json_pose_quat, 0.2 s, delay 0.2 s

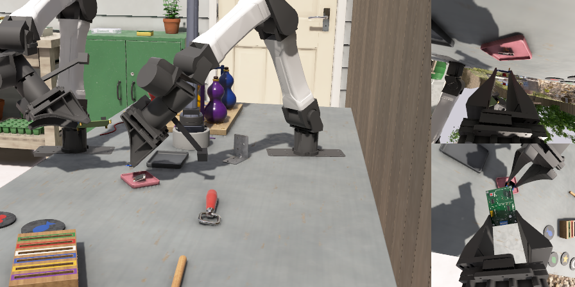R 263 -230 125, 17 62 -76, 81 35 47, 49. L 302 -107 49, -15 -70 -69, 98 -20 -1, 26. Camera 1512 46 424, -96 1 -27, 1 100 2
{"right": {"position": [0.263, -0.230, 0.125], "rotation": [0.082, -0.460, -0.819, -0.334], "gripper": 0.049}, "left": {"position": [0.302, -0.107, 0.049], "rotation": [0.244, 0.711, 0.584, -0.306], "gripper": 0.026}}

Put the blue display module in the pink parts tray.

{"right": {"gripper": 0.039}, "left": {"position": [0.300, -0.108, 0.026], "rotation": [0.243, 0.715, 0.581, -0.305], "gripper": 0.022}}
